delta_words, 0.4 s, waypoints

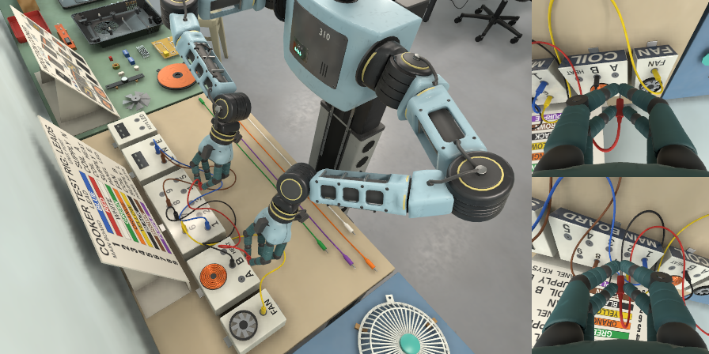R -126 756 556, -32 91 -27, 79 10 -61, 0, tips 18 -6 131, 19 6 131, -19 11 132, -19 -11 132. L 12 760 347, -33 90 -29, 50 -9 -86, 0, tips 19 4 131, 19 -8 131, -19 -12 131, -19 11 131. Base. Camera 912, 3 80 60, 100 -4 0

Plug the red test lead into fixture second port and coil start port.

R left 10 down 36 near 26 tipnear 8 cw 4 tipleft 1t500504499i500494497m500491496r500509497 L left 17 down 31 near 4 tipaway 1 ccw 4 tipleft 7t500496498i500506498m500507497r500493497 B500500500
